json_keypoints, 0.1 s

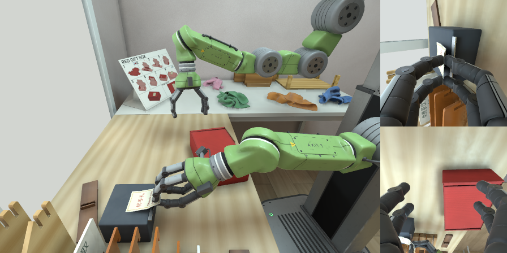R 606 -181 930, 0 20 -98, -100 -2 0, 100, tips 18 -58 147, 18 57 147, -18 58 147, -18 -58 146. L 736 147 884, 85 -14 -50, -50 8 -86, 0, tips 19 7 146, 18 -6 146, -18 -6 147, -18 6 146. Base. Camera 718 470 1258, -15 -85 -51, -98 18 -1
{"right": {"points": [606.2, -205.5, 1047.5, 665.4, -179.7, 930.0, 545.8, -182.3, 930.0], "thumb": [18.3, -58.3, 147.1], "index": [18.4, 57.3, 146.9], "middle": [-18.4, 57.7, 147.0], "ring": [-18.4, -58.2, 146.4]}, "left": {"points": [633.8, 163.5, 944.1, 731.2, 147.8, 875.0, 741.2, 146.1, 892.3], "thumb": [18.9, 6.5, 146.0], "index": [18.4, -5.7, 146.1], "middle": [-18.4, -6.3, 146.5], "ring": [-18.4, 5.7, 146.4]}, "base": [0.0, 0.0, 0.000]}

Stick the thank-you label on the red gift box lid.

{"right": {"points": [605.8, -205.4, 1047.7, 665.2, -179.6, 930.2, 545.3, -182.2, 930.2], "thumb": [18.4, -58.4, 147.0], "index": [18.4, 57.7, 146.8], "middle": [-18.4, 58.1, 147.0], "ring": [-18.4, -58.1, 147.1]}, "left": {"points": [637.7, 162.3, 973.3, 735.0, 146.6, 904.1, 745.1, 145.0, 921.8], "thumb": [18.8, -1.1, 142.6], "index": [18.4, 6.2, 140.7], "middle": [-18.4, 6.6, 140.2], "ring": [-18.4, -7.4, 140.1]}, "base": [0.1, -0.1, 0.000]}
